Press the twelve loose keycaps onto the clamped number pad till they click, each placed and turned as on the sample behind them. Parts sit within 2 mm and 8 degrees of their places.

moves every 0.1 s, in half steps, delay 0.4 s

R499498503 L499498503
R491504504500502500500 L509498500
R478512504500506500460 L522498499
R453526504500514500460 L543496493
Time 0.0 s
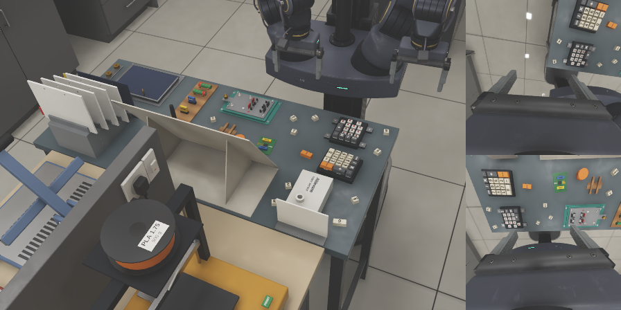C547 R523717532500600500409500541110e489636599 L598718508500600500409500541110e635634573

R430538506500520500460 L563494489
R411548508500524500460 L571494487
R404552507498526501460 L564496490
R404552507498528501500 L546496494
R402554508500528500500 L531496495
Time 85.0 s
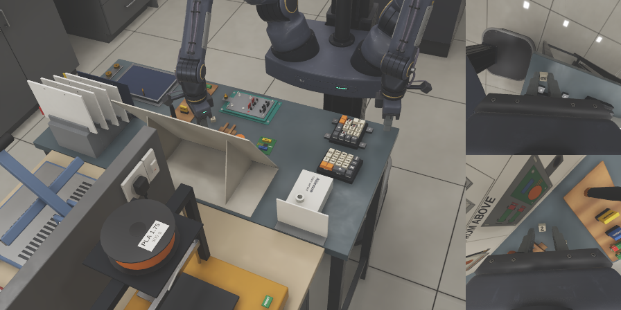C547 R448768536500600500461500592036e465654589 L588764521500600500475500403017e613636549

L470496501500594500500
L470500501500594500500
L470500501501594502500
L470500501501594502500
L470500501500596500500
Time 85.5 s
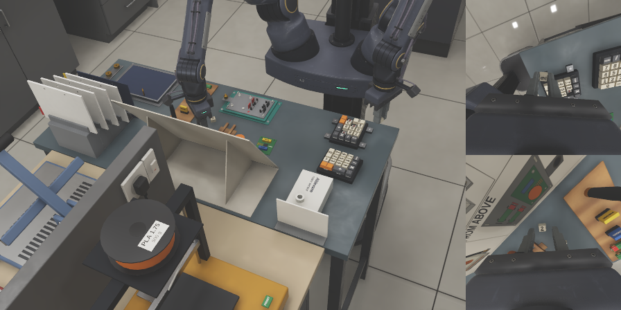C547 R448768536500600500461500592036e465654589 L581759521501600500412500452017e616636549

L470498501500598500500
L471498500500594500500
L471500498498594501500
L470500501500596500500
L470498501500598500500
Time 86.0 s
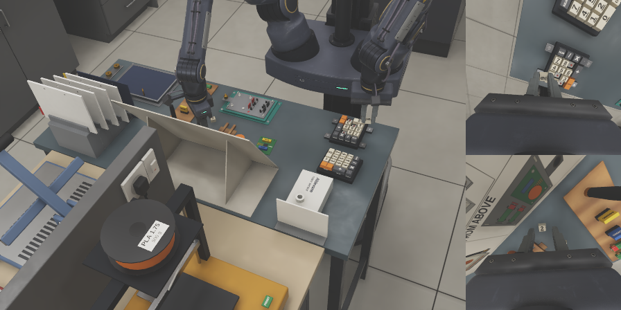C547 R448768536500600500461500592036e465654589 L573759521500600500405500530017e614638544

L470500501500596500500
L470502501501594502500
L471504500501594502500
L473508499498588501500e494524463
L478518499498572501500e490526463
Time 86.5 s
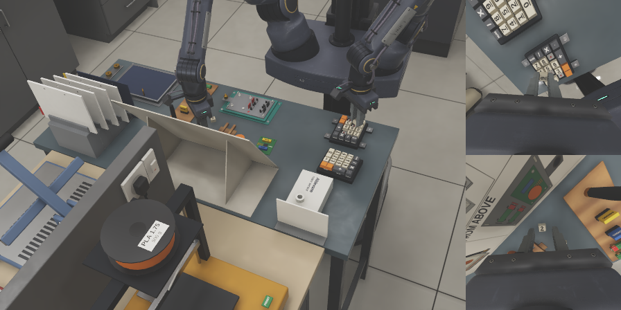C547 R448768536500600500461500592036e465654589 L564759520500600500471500596017e612641537

L483524501500554500500
L492522502500528500500
L498516501
hold
L503502501500500500500
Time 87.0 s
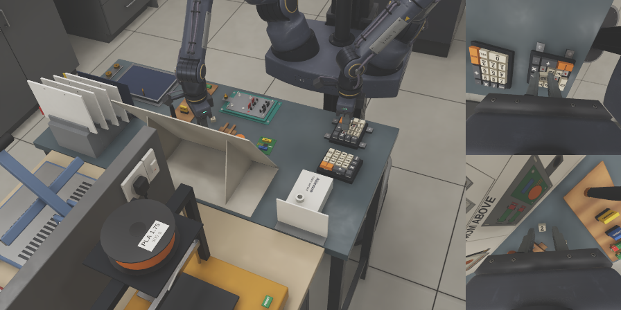C547 R448768536500600500461500592036e465654589 L557763520500600500543500590017e610647529

hold
hold
L501502502
L502504504500498500510
L502504504500498500506
hold
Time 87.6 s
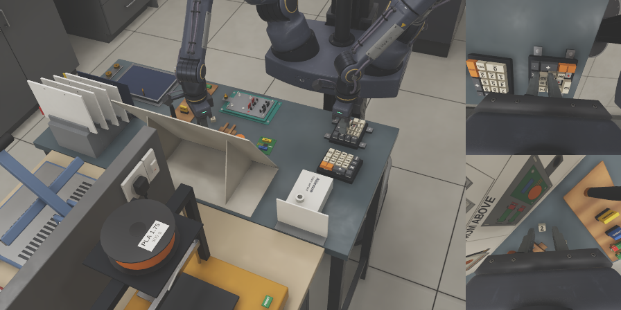C547 R448768536500600500461500592036e465654589 L556765520500600500547500588017e608648527

hold
hold
hold
hold
L500492500
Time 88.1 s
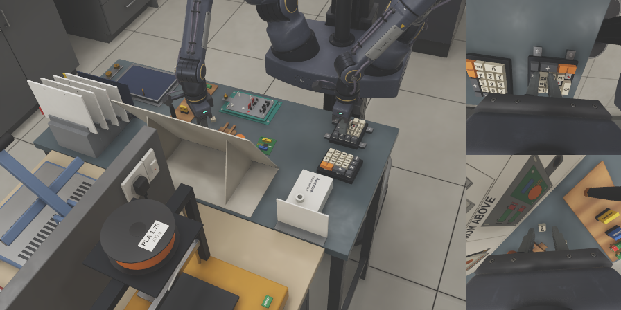C547 R448768536500600500461500592036e465654589 L556766520500600500546500589023e608649527

L500488500500500500477
hold
hold
L503498501
L503500501
L501510502
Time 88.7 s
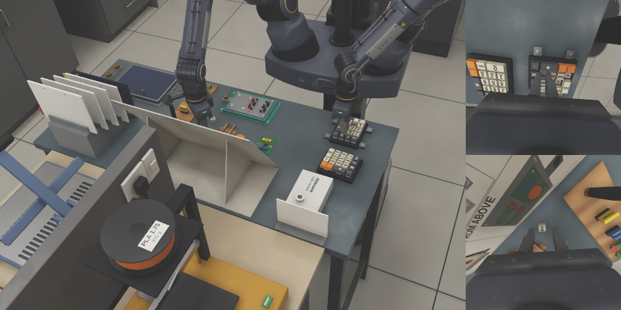C547 R448768536500600500461500592036e465654589 L556765520500600500546500589001e608648527

L501520502
L501524502
L501528502
L503530501
hold
hold
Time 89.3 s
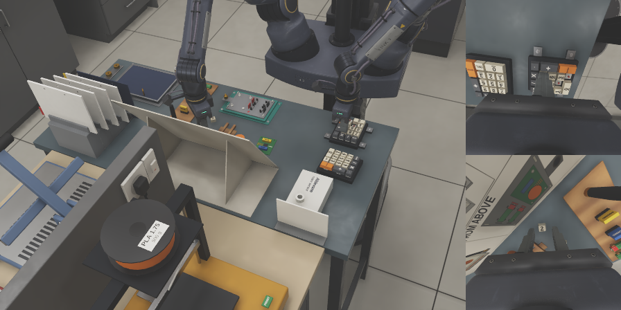C547 R448768536500600500461500592036e465654589 L556766520500600500546500589000e607649526

hold
R501510497500500500491
R500522496
R501526497
R502522499
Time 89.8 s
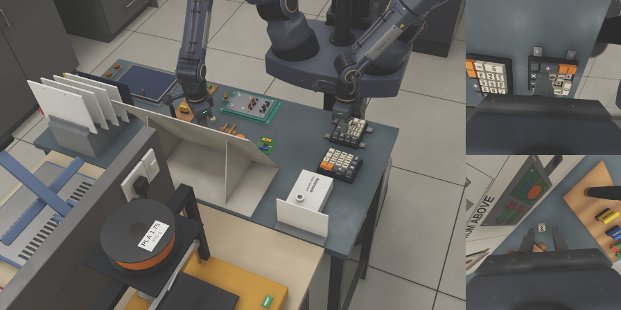C547 R448768536500600500461500592036e465654588 L556766520500600500546500589000e607649526

R502512499
hold
hold
R502498499500500500485
hold
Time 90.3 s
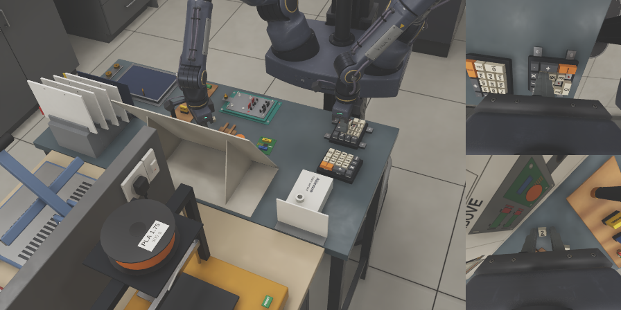C547 R448774536500600500461500592027e464657585 L556766520500600500546500589000e607649526

hold
hold
R500498500500500500493
hold
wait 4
R501500497
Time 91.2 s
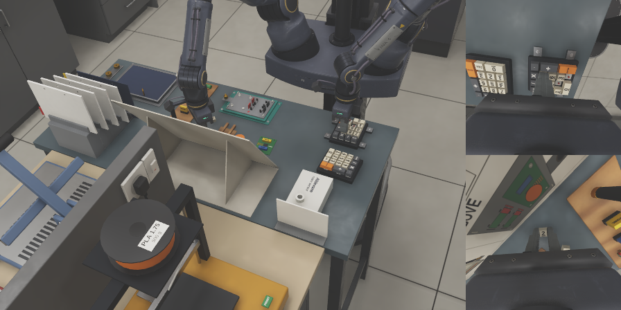C547 R448773535500600500461500592017e464657586 L556766520500600500546500589000e607649526

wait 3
R499486498 L503518501
R499470498 L504502498501500502536
R504446500 L509474491
R516430501500498500500 L521446479
R557442500500490500500 L542436458
R601466495500484500500 L558442436
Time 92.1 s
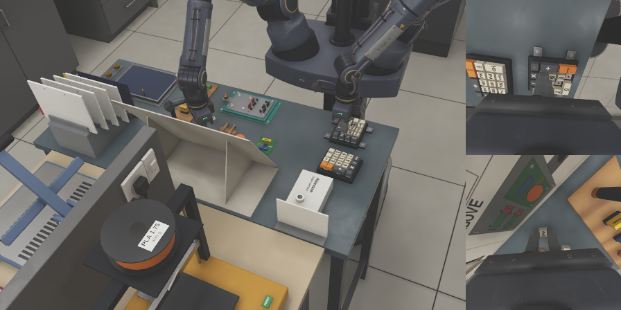C547 R447772535500600500461500592017e464656587 L556766520500600500546500589000e608649527

R626486491500480500500 L568448422
R632496490500478500500 L570452422
R633500492500478500500 L569454424
R633502492500478500500 L567452425
R633502492499478498500e538498467 L565452426
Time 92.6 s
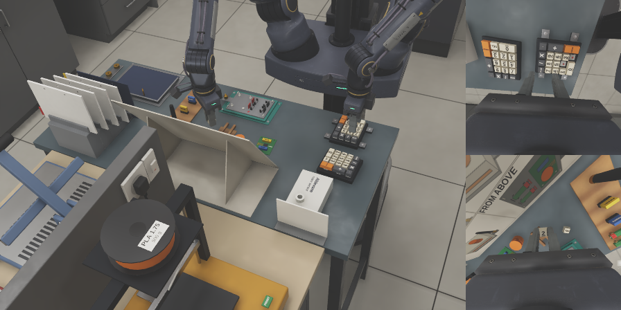C547 R462759534500600500453500588017e473647591 L566753509500600500546500589036e622644535

R633500492501476497500e539500465 L563454427
R631500492500478500500e546502461 L554464440
R629500493500480500500e554504460 L543472454
R631500492499478498500 L528480470
R633500492499478498500 L516486482
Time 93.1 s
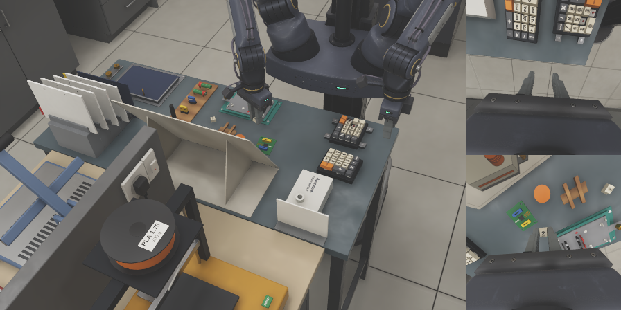C547 R494759531499600500438500578017e483645585 L582741490499600500546500589036e629643539

R631500492500478500500 L507494492
R630500491500478500500
R626500492499478498500
R617504492499480498500
R588518495499486498500
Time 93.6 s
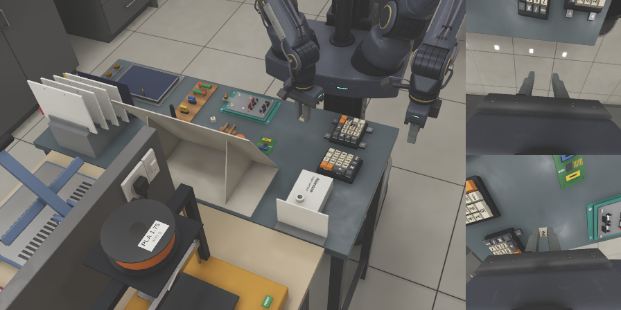C547 R534759528499600500422500562017e502646572 L593734477499600500546500589036e631644539

R556530498499490498500
R527528501
R507518501
R498508501e496508491
hold
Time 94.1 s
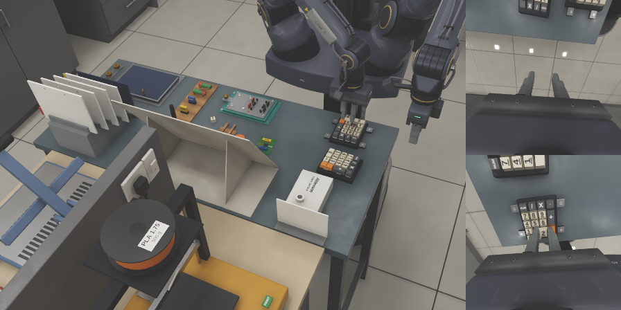C547 R563762526500600500412500548017e519652564 L593734477500600500546500589036e631644539

hold
hold
hold
R497500503 L497498503
R496500506 L495498504
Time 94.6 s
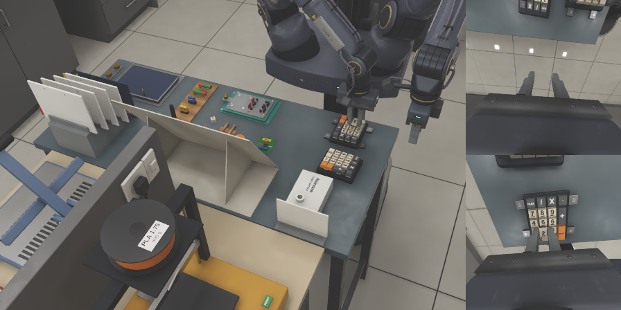C547 R565765526500600500412500547017e520654562 L593734477500600500546500589036e631644539

hold
R499498503
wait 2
R499502503
R500502500500500500510
R500502500500500500506
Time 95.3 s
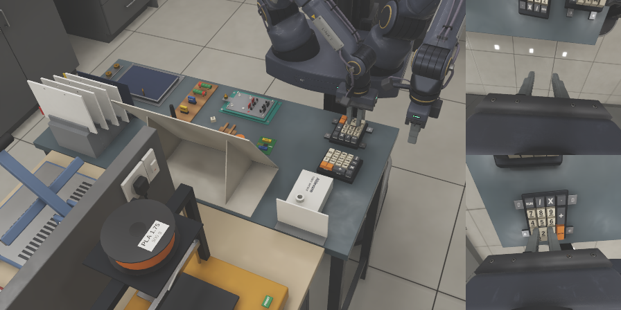C547 R565765526500600500412500547017e519654562 L592734477500600500546500589036e631644539

hold
hold
hold
R499492503
R499488503500500500477
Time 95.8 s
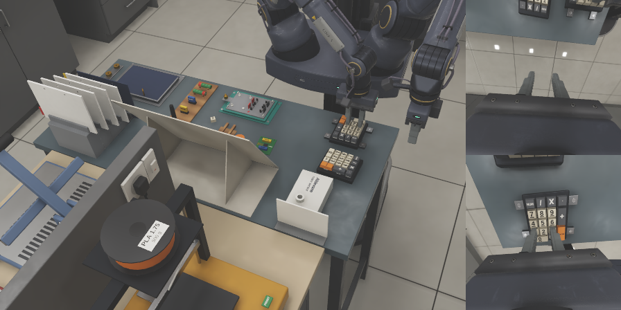C547 R565766526500600500412500547025e520654562 L593734477500600500546500589036e631644539

hold
R499496503
hold
R499500503
R499510503
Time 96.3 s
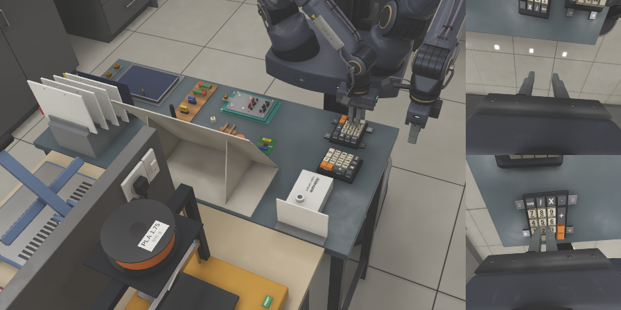C547 R565765526500600500412500547000e519654562 L592734477500600500546500589036e631644539

R499520503
R499524503
R499528503
hold
R499530503
hold
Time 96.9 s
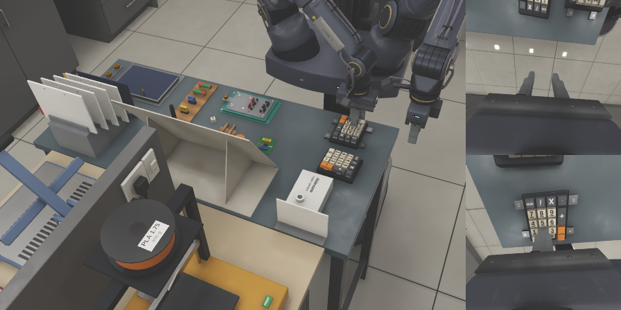C547 R565766526500600500412500547000e520654562 L592734478500600500546500589036e631644539

hold
R499516503
R495502504500500500536
R479478507500504500500
R456456514500510500500
R421462523499518498500
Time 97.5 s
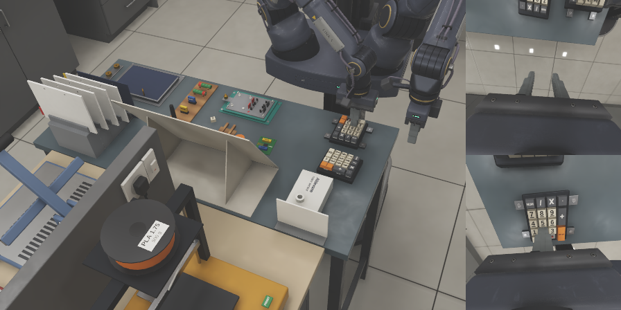C547 R565766526500600500412500547000e520655562 L592734478500600500546500589036e631644538

R394484529500524500500
R379496529500528500500
R376498531500528500500e430478543
R378500532500528500500e432482544
R382500530501528502500e440486547
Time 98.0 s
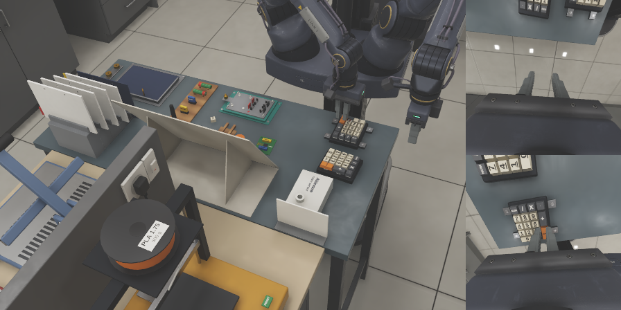C547 R550760529500600500418500557025e509647570 L592734478500600500546500589036e631644539

R380498531501528502500e445488547
R377498530500528500500e446490549
R379500529498528501500e452494549
R380500531501528502500
R380498531501528502500
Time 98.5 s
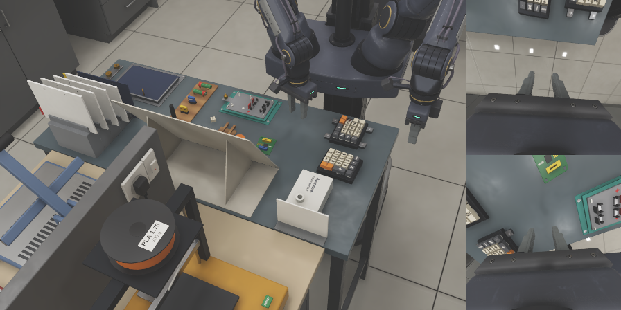C547 R517760537500600500436500577036e492642583 L593734477500600500546500589036e631644539

R379498529500528500500
R379500529500528500500
R381500528501528502500
R385504529501528502500
R396512528498524501500
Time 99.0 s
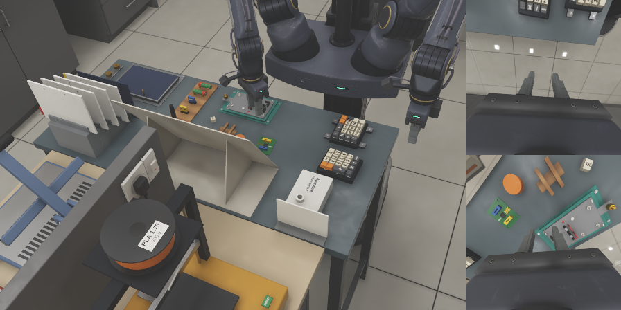C547 R483760545501600500458500591036e480641596 L592734478500600500546500589036e631644539

R428526520498516501500
R465536510501508502500
R490532502
R500520500
hold
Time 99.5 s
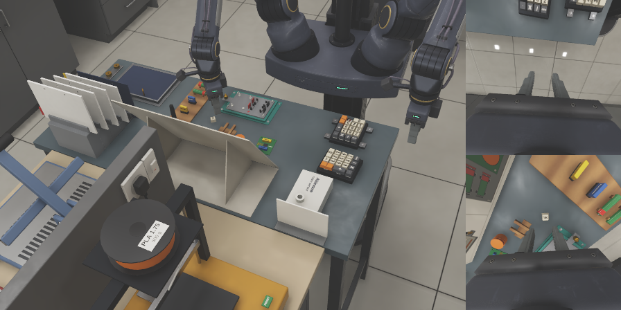C547 R456763552501600499480501598036e472644600 L592734478500600500546500589036e631644539

hold
hold
hold
hold
R503500501
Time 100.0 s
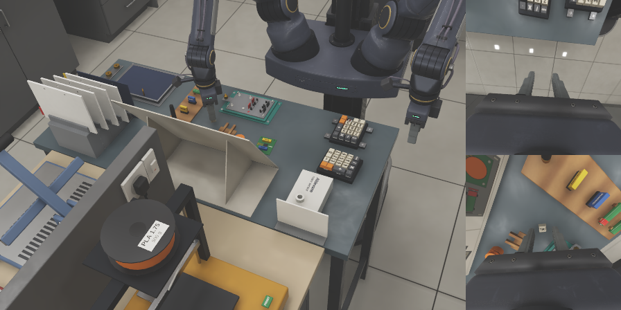C547 R454768552500600500481500598036e470647597 L592734478500600500546500589036e631644539

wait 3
R500510500500500500491
R502522499
R502526499
R501520502
R499512503
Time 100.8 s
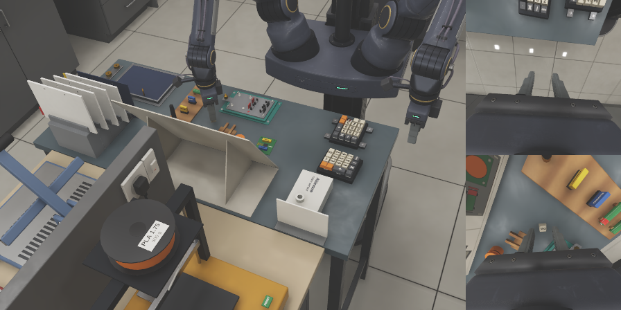C547 R454769552500600500481500598036e470647596 L592734478500600500546500589036e631644539

hold
hold
R501498502500500500485
hold
hold
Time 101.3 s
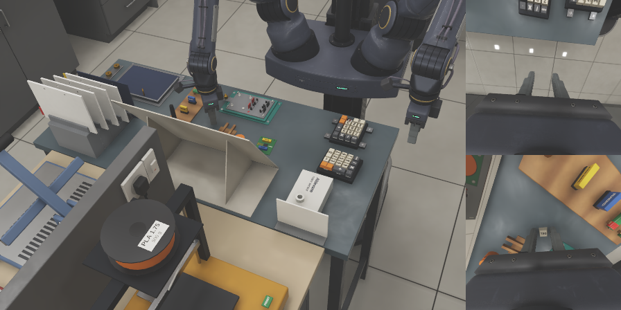C547 R454773552500600500481500598027e469649593 L592734478500600500546500589036e631644539

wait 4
R501500502500500500493
hold
hold
R501486502
R503472501
R503448501
R509434500498492501500
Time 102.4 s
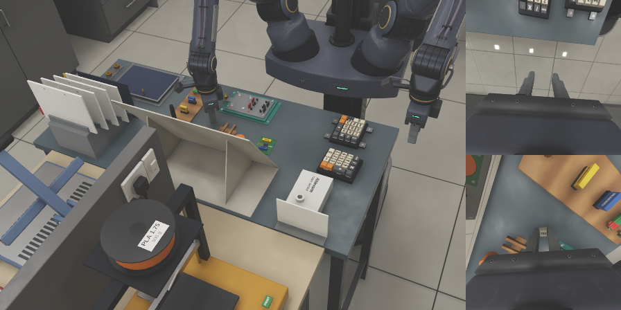C547 R454773552500600500481499598017e469649593 L592734478500600500546500589036e631644539

R537442494499460498500
R567464489500428500500
R584484486500412500500
R590494485500406500500e501500497
R591500487500404500500e499504487
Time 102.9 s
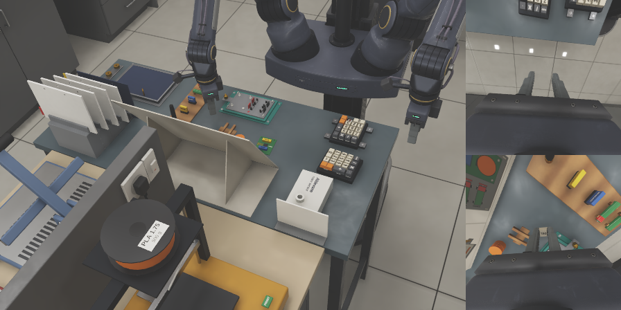C547 R458761551500600500468500595017e473643601 L592734478500600500546500589036e631644539

R589500488499404498500
R588498486501406497500
R590500485500406500500
R589500488500406500500
R589498488500404500500
